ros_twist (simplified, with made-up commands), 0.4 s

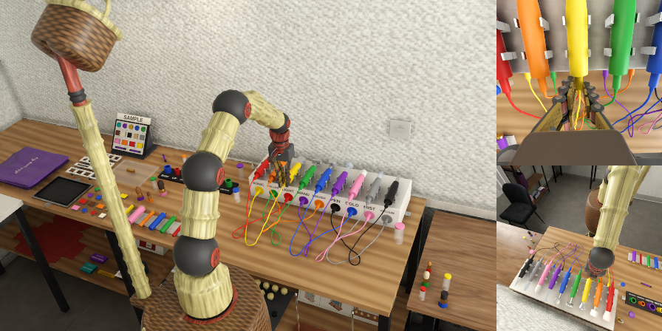R 699 51 139, 2 0 -100, 2 -100 0, 12. Base. Camera -702 -670 1319, 70 44 -57, 46 -88 -11

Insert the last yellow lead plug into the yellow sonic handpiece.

twist: {linear: {x: -0.002, y: 0.000, z: 0.001}, angular: {x: 0.00, y: 0.00, z: 0.00}}
gripper: {position: 0.023}
cmd_vel: {linear: {x: 0.000, y: 0.000}, angular: {z: 0.000}}
